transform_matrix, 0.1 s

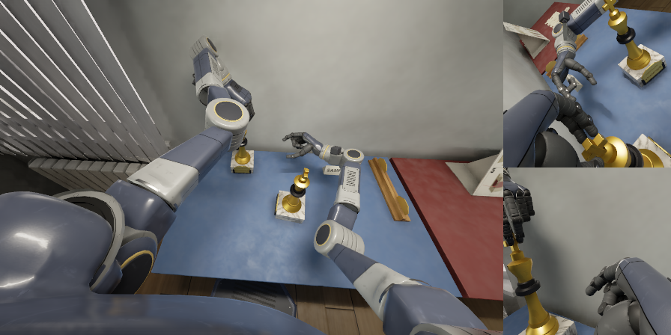R 611 5 959, -17 85 -50, 84 39 38, 39, tips 15 9 124, 15 84 125, 7 43 74, -10 40 66, -21 39 60. L 606 204 1063, -1 0 -100, 7 100 0, 23, tips 15 -27 124, 24 -66 125, 6 -65 125, -10 -40 64, -21 -40 57. Base. Head 16 53. Camera 107 20 1475, 57 16 -81, 27 -96 0
right matrix: -0.515 0.839 -0.174 0.611 0.351 0.392 0.851 0.005 0.782 0.377 -0.496 0.959; gripper: 0.039; thumb: 0.015 0.009 0.124; index: 0.015 0.084 0.125; middle: 0.007 0.043 0.074; ring: -0.010 0.040 0.066; little: -0.021 0.039 0.060
left matrix: -0.998 0.069 -0.006 0.606 0.069 0.998 0.000 0.204 0.006 0.000 -1.000 1.063; gripper: 0.023; thumb: 0.015 -0.027 0.124; index: 0.024 -0.066 0.125; middle: 0.006 -0.065 0.125; ring: -0.010 -0.040 0.064; little: -0.021 -0.040 0.057
base: 0.000 0.000 0.000
head: 0.271 0.934

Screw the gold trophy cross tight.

right matrix: -0.516 0.839 -0.172 0.611 0.351 0.390 0.851 0.005 0.782 0.379 -0.496 0.959; little: -0.021 0.039 0.059
left matrix: -0.978 -0.208 0.001 0.607 -0.208 0.978 0.001 0.205 -0.001 0.001 -1.000 1.074; middle: 0.006 -0.066 0.125; ring: -0.009 -0.040 0.065; little: -0.021 -0.040 0.058
